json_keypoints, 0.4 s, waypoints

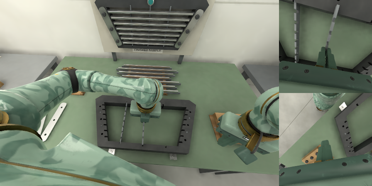R 322 -179 152, -1 1 -100, 15 99 1, 0. L 330 96 62, -1 2 -100, 33 -94 -2, 4. Base. Head 23 53. Camera 125 30 542, 56 24 -80, 40 -92 0
{"right": {"points": [323.1, -179.8, 271.8, 320.8, -188.9, 151.8, 323.9, -169.1, 151.9]}, "left": {"points": [331.1, 93.4, 182.4, 334.3, 84.9, 62.1, 326.5, 107.7, 62.7]}, "base": [0.0, 0.0, 0.000], "head": [0.408, 0.920]}

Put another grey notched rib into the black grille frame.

{"right": {"points": [322.8, -177.5, 271.6, 320.7, -188.4, 151.7, 323.9, -168.7, 151.5]}, "left": {"points": [331.1, 93.4, 180.4, 333.7, 86.7, 60.2, 327.1, 105.9, 60.7]}, "head": [0.407, 0.919]}
